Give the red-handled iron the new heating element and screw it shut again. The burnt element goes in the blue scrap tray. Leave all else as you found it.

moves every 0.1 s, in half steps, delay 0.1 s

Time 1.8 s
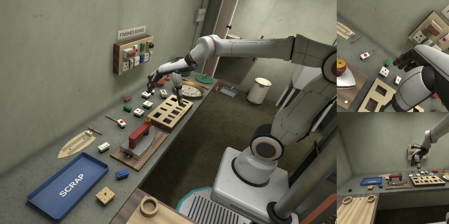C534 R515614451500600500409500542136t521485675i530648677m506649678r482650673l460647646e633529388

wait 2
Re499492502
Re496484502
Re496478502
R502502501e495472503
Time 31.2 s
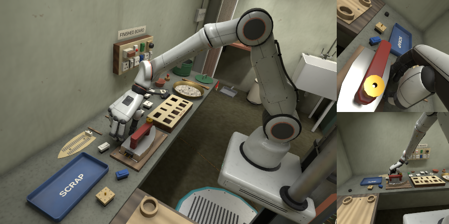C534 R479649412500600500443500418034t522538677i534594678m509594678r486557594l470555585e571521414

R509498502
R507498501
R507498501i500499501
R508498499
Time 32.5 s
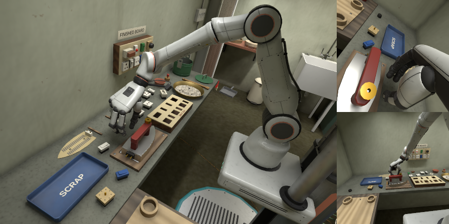C534 R479638414500600499436500423034t521538677i534593678m509594678r486557594l470555585e577516413

R508456509502534501500
R509478507500534500500
R512490504500534500500
R512492504502532501500
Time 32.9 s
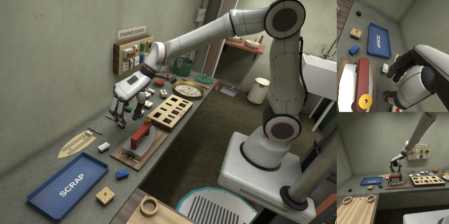C534 R480628416500600499418500443035t521538677i534594678m509594678r486557594l470555585e587510409

R512494504502532501500
R512494504500532500500
R512494504500532500500
R512494504502530501500
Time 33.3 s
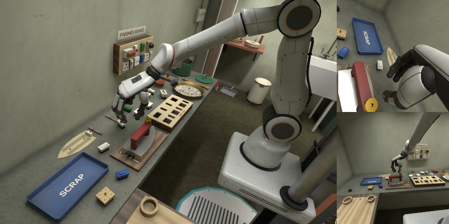C534 R482627418500600499406500465035t521538677i534594678m509594678r486557594l470555585e594507405

R512496504502530501500
R511494506500532500500
R509494505500526500500
R508496503502520501500
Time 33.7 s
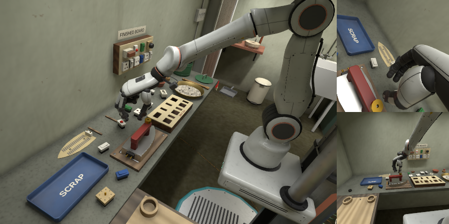C534 R484626419500600499401500489035t521538677i534594678m509594678r486557594l470555585e600506402

hold
R503498500501502498500
hold
R502498501500500500500
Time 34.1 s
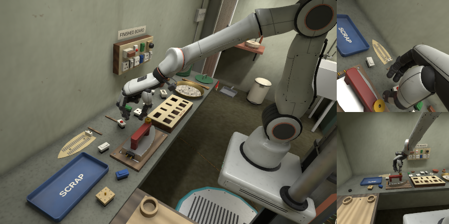C534 R485625419500600499400500498035t521538677i534594678m509594678r486557594l470555585e602505401

hold
hold
R508498493
R513498487501502498500
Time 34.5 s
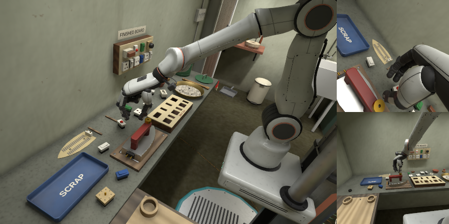C534 R485625419500600499400500498035t521538677i534594678m509594678r486557594l470555585e602505401

R514498486
R514500486
R514500486
R512500484
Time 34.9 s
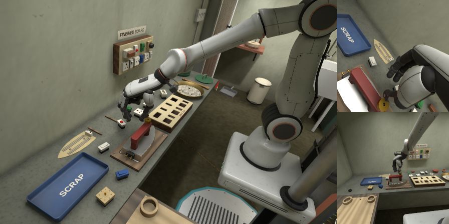C534 R487625416500600500400500499030t520543676i534594678m509594678r486557594l470555585e605504400

R514500486t501494501
R516502487
R517502491t501492501
R521502493500500500500t501490502
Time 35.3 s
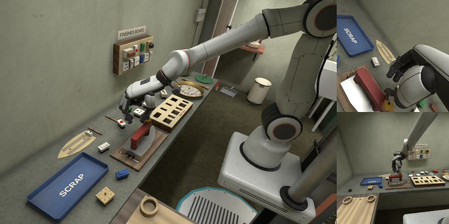C534 R489625414500600500400500499028t521545675i534594678m509594678r486557594l470555585e607504399

R522502497t500488502
R522502502t498487502
R518500506t496488502
R517500508t495491501
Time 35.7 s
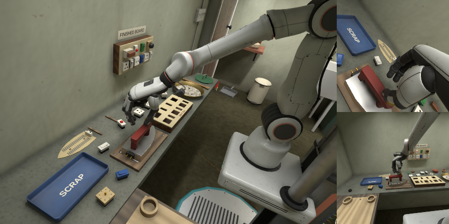C534 R492625412500600500400500499034t525539676i534594678m509594678r486557594l470555585e610504398

R515500510t494494501
R513498510t494498500
R510498510t494502499
R510498510t496505499
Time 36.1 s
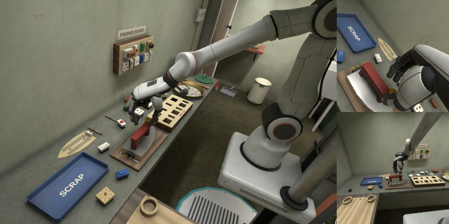C534 R495625414500600500400500499043t522530678i534594678m509594678r486557594l470555585e612503398

R508498512t497506499
R506498515t497507499
R503498515t499508499
R502500514t499508499
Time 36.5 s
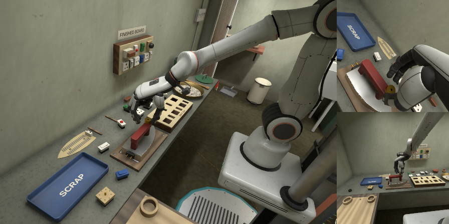C534 R497625416500600500400500499040t519533677i534594678m509594678r486557594l470555585e613503398

R499498514t499508499
R497498513t500508499
R494498513t500508498
R493498512t500509498
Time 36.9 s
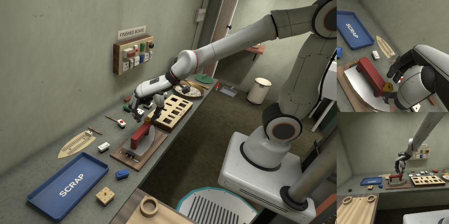C534 R497625418500600500400500499037t520536677i534594678m509594678r486557594l470555585e612503398

R490498513
R488498511t501509498
R487498510t502509498
R487498507t504510498
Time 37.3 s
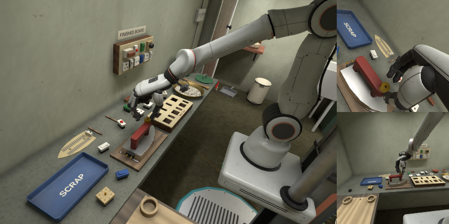C534 R496625421500600500400500498036t518537677i534594678m509594678r486557594l470555585e610503399

R486498504
R486498502t505507499
R486498499
R485498496t506505500
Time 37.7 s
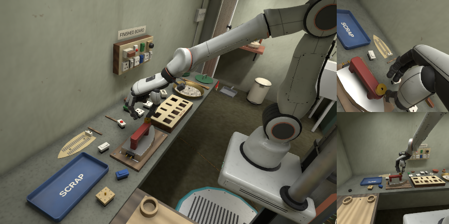C534 R493625422500600500400500498032t518541676i534594678m509594678r486557594l470555585e608504400

R487498494t506503500
R486498492t506501500
R489498488t505499500
R491500485t505498501
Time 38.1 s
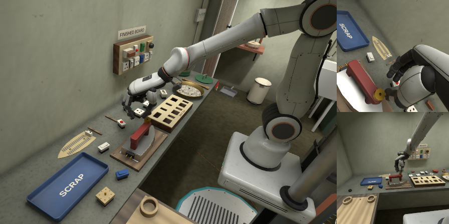C534 R490625422500600500400500498028t521545676i534594678m509594678r486557594l470555585e605504401

R494500482t505496501
R496500482t505495501
R501500483t504493501
R505502481t503492502
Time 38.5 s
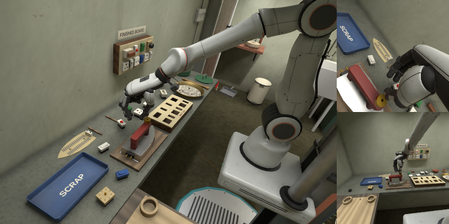C534 R487625419500600501400500498028t523545675i534594678m509594678r486557594l470555585e604504400

R508502481t502491502
R509502482t502490502
R512502484t500490502
R516502487
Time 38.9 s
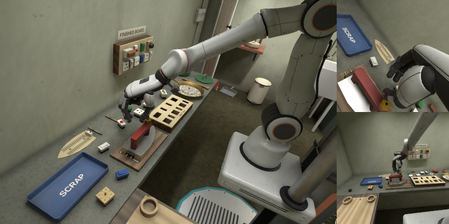C534 R488625415500600500400500498031t525542676i534594678m509594678r486557594l470555585e605504399

R517500491t498490501
R519500495t496490501
R520500498t495491501
R520500501t494493501
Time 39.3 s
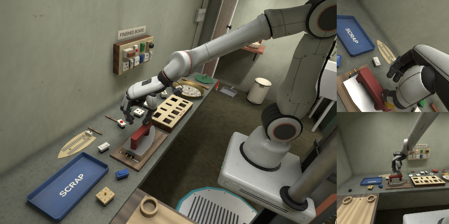C534 R491625413500600500400500499034t526539677i534594678m509594678r486557594l470555585e608504399

R518500504t494495501
R515500507t493497500
R514500508t493499500
R513500510t493501499
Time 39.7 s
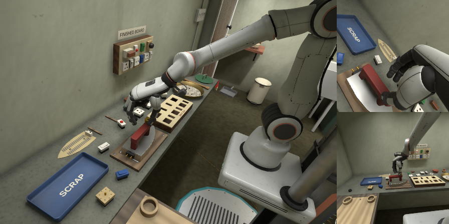C534 R494625413500600500400500499040t524533678i534594678m509594678r486557594l470555585e611503398

R511498512t493502499
R510498513t494504499
R507498513t494505499
R507498513t496506499
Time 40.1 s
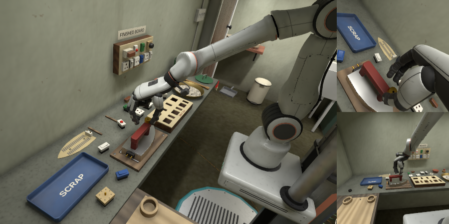C534 R496625414500600500400500499040t520533677i534594678m509594678r486557594l470555585e612503398

R512498514t497506499
R514498514t498507499
R510498510t499506499
Rt501504499
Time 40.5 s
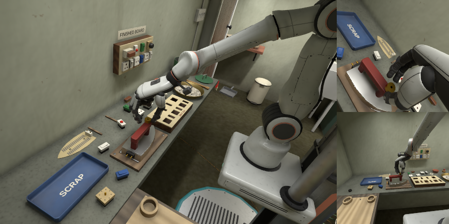C534 R498625417500600500400500499035t517538677i534594678m509594678r486557594l470555585e614503398

Rt502503499
hold
Rt502502500
R499498504t503501500
R495498509t503501500
